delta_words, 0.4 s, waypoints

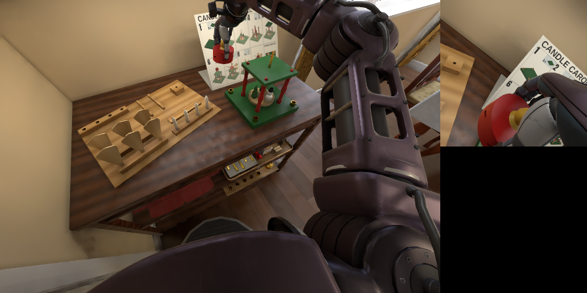R 6 250 554, -2 100 -3, -37 2 93, 66, tips 12 0 104, 18 77 105, 3 79 105, -11 75 102, -23 75 92. Base. Camera 484, 0 84 54, 100 0 0

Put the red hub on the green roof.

R right 140 up 46 away 6 tipaway 2 cw 11 tipright 2 close 15t501515501i500492501m500496500r500498500l500500500 B500500500
